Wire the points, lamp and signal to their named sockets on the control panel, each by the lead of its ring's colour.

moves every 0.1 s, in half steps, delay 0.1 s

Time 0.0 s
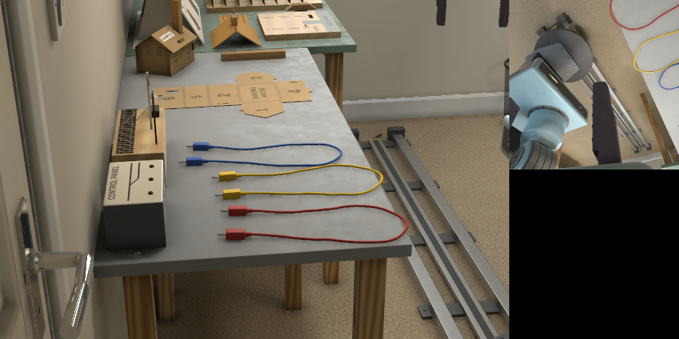C525 R565578540500600496403501523072e623507595

hold
R495504504499496502500
R487512509499488502495
R475528517495476504500
R459544526493464507495
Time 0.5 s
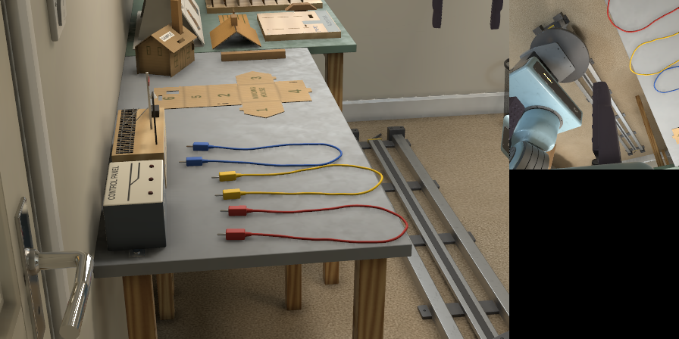C525 R563580541499600495401500516067e622507596

R447552535494454510500
R439560539494448513495
R437566543495444516500
R437566543496444517494
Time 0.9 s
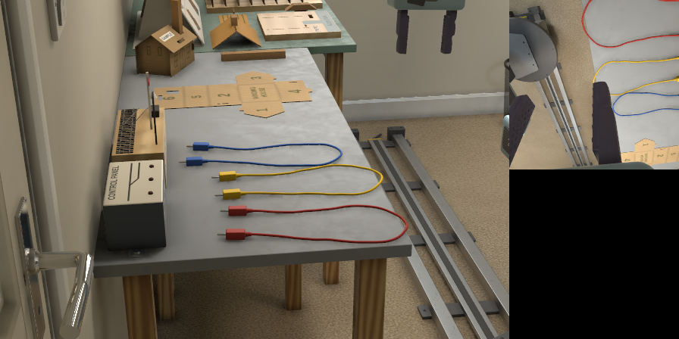C525 R551592549494599489402492480057e616509598

R437564543500446519500
R434564543500446522495
R436566544505448522500
R436566544508448521495
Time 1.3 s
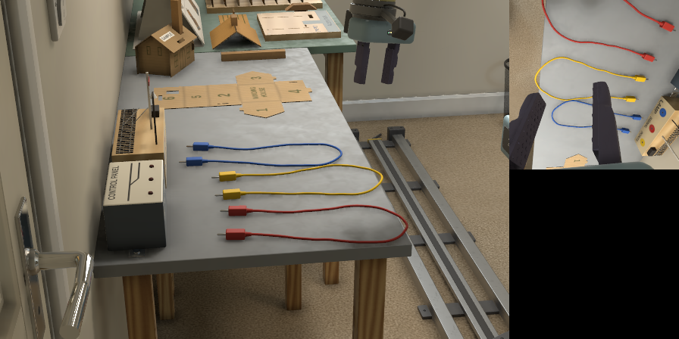C525 R537607559485598484421478442046e604514603

R436564544511448524500e442534532
R435564546513450525496
R436564544515450524500
R434564543520450525500
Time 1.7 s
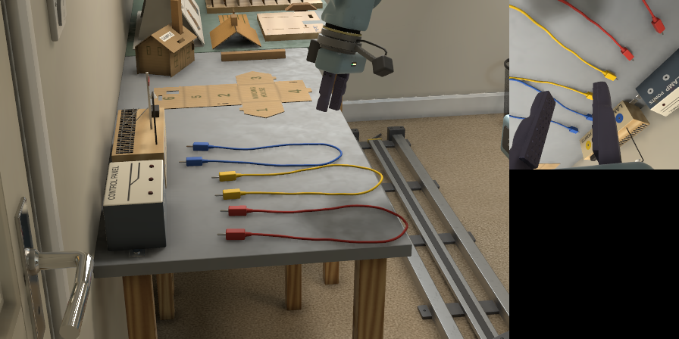C525 R523621569475596484454474415036e591521610

R436564544523452524500
R439562544525454523500
R443558542526456522500
R446552537526460519500
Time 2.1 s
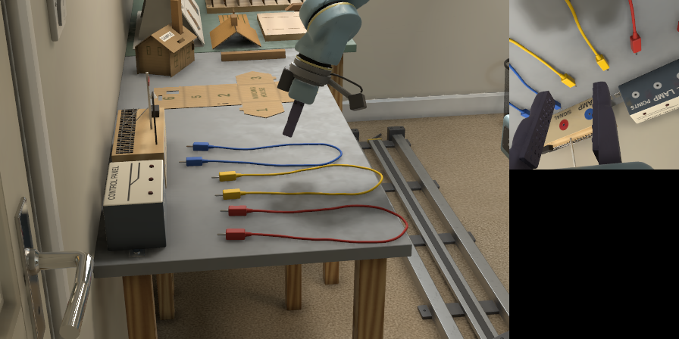C525 R509635578464593489492485401036e580530611

R457540530524470515500
R471526519517480511500
R485512509508490505500
hold
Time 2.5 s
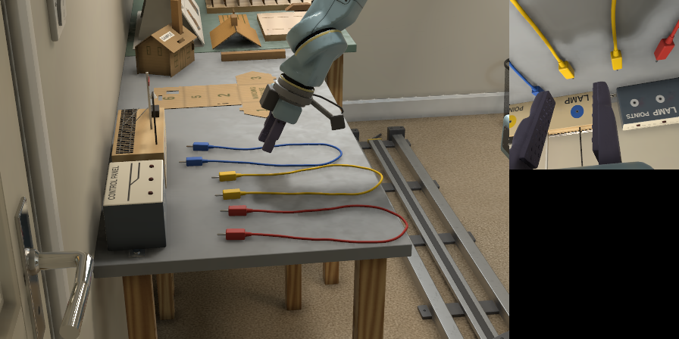C525 R501643584457590493514499401036e574536607

R499498502502500501500
hold
R500500500
R494504501
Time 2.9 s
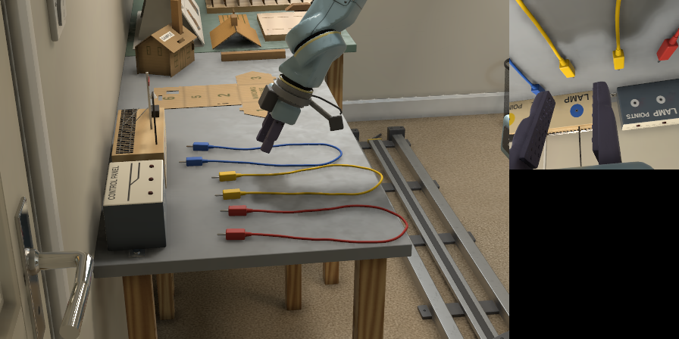C525 R501643584457590494514500401036e574537606

R485510505499500502496
R469518511500502504500
R454530520500502504495
R444538521500500504500
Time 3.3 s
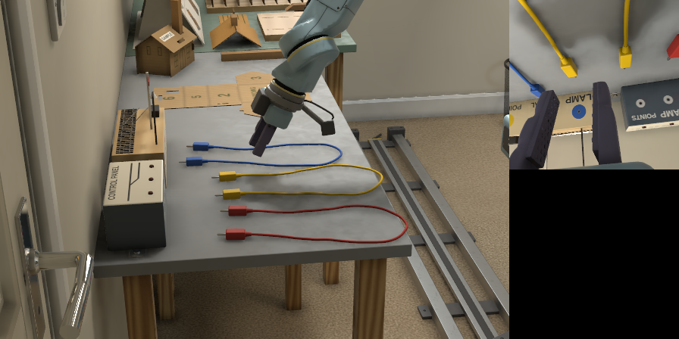C525 R496646586455589494513500401031e571539606

R442544524498500506500
R455542519
R474542512501500503500
R487534506
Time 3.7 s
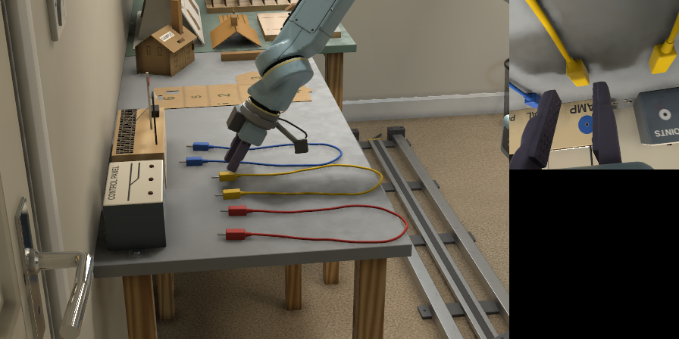C525 R485655590452588493514500401031e563550609

R493524500
R496514502
hold
hold
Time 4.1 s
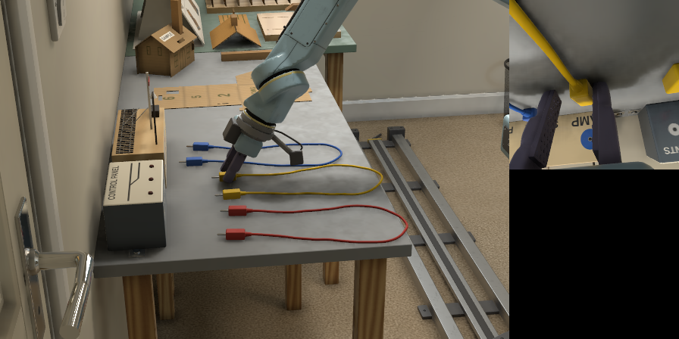C525 R484660591452587494514500401031e561555607

R500500500500500500469
hold
hold
hold
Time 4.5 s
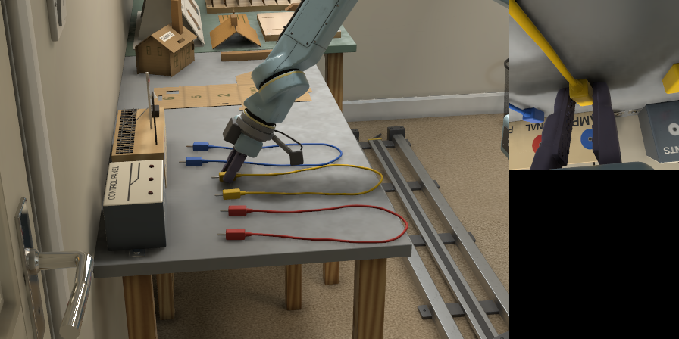C525 R484660591452587494514500401013e561555607

hold
hold
hold
hold
R499488502
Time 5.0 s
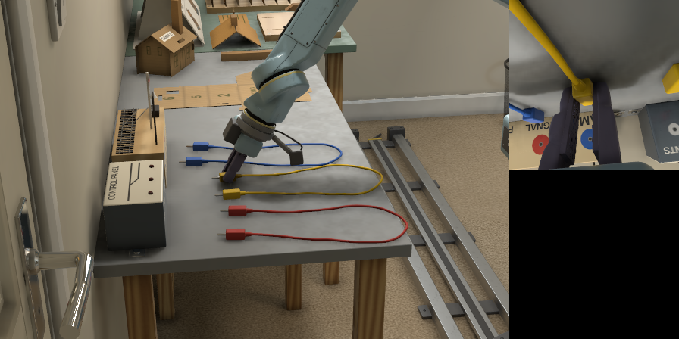C525 R484660591452587494514500401012e561555607

R498472503
R495450511500502500500
R490434522e520472551
R479432544499502502500e520482570
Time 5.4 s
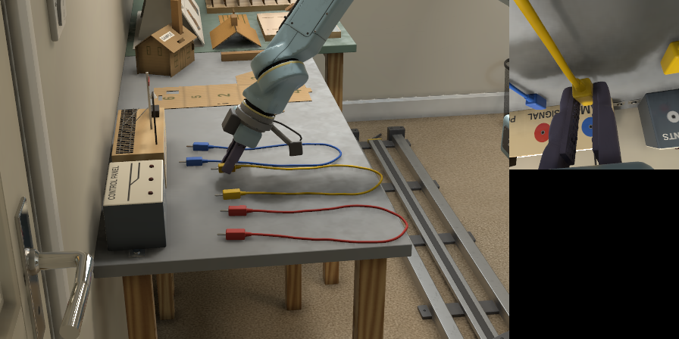C525 R483654592452587494513501401012e563552611

R471446564499502502500e512498574
R461470580500502500500e502518575
R457488589500502500500e497532572
R458502592499502502500e493540567
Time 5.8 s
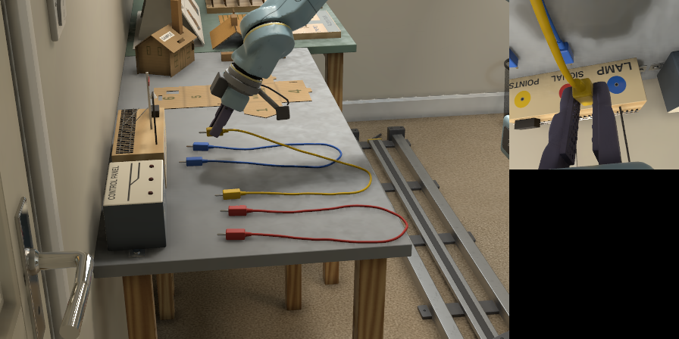C525 R477642605451587495512501401012e565551626

R459502590499504502500e494544561
R462502585e495544552
R466502576e495542542
R474500555e496532528
